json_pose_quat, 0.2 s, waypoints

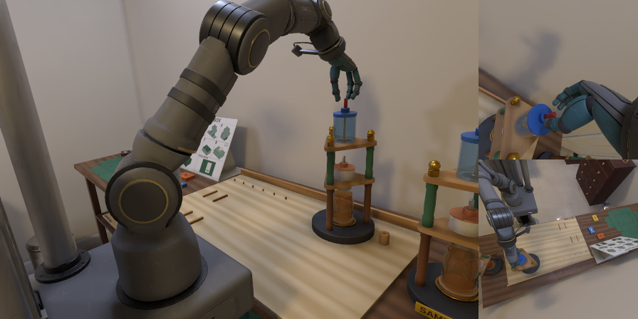R 621 5 400, 1 -3 -100, 97 -23 1, 29, tips 14 18 105, 18 59 105, 3 60 106. Base. Camera -95 -416 492, 60 74 -30, 76 -65 -8
{"arm": {"position": [0.621, 0.005, 0.400], "rotation": [0.012, 0.784, 0.621, -0.006], "gripper": 0.029, "thumb": [0.014, 0.018, 0.105], "index": [0.018, 0.059, 0.105], "middle": [0.003, 0.060, 0.106]}, "base": [0.000, 0.000, 0.000]}

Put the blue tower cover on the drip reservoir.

{"arm": {"position": [0.619, -0.009, 0.421], "gripper": 0.057, "thumb": [0.013, 0.002, 0.105], "index": [0.018, 0.075, 0.105], "middle": [0.003, 0.075, 0.106]}}
